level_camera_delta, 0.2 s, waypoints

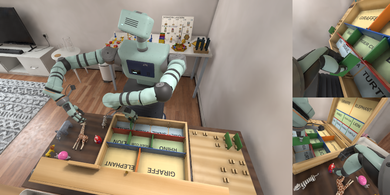R -363 618 459, 40 90 17, 39 0 -92, 34, tips 13 16 104, 20 62 105, 6 63 105. L -97 705 491, 4 100 8, -99 3 13, 1, tips 13 -32 105, 21 -46 105, 6 -47 105. Base. Camera 818, -1 71 70, 100 1 0

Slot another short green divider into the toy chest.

R500500500500500500501t500500500i500499500m500499500 L501503502500500500499t502487495i498506498m499505498 B500500500
